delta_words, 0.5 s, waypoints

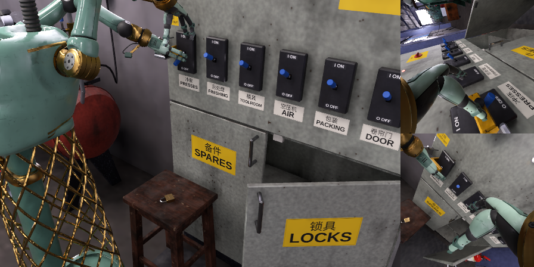R -67 253 1016, 0 100 0, 63 0 78, 81, tips 13 -10 103, 18 89 104, 3 90 105. L -102 387 1305, 52 57 64, -78 0 63, 81, tips 12 11 103, 18 -89 104, 3 -90 105. Camera 1498, -1 48 88, 100 1 0

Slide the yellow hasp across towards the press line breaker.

R left 4 down 34 away 14 ccw 5 close 20t500514501i500487501m500488500 L left 27 up 10 near 1 tipaway 0t503495502m500500500
